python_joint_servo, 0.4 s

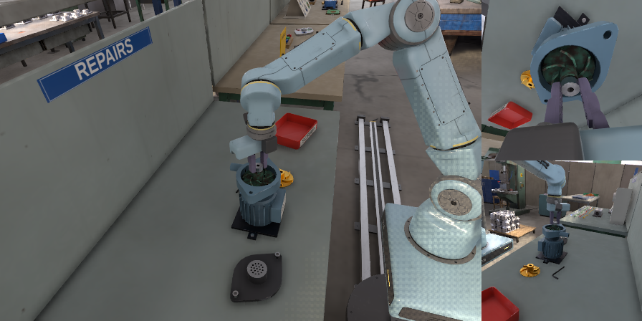R joints 33 30 57 100 -49 76 -127, 532 60 188, 0 1 -100, 67 74 1, 22. Torso joints 413. Camera 388 629 648, 26 -75 -61, -96 -29 -6
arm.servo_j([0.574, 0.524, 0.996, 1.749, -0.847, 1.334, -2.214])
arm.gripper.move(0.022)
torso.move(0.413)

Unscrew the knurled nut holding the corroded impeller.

arm.servo_j([0.547, 0.487, 0.942, 1.767, -0.787, 1.300, -1.963])
arm.gripper.move(0.037)
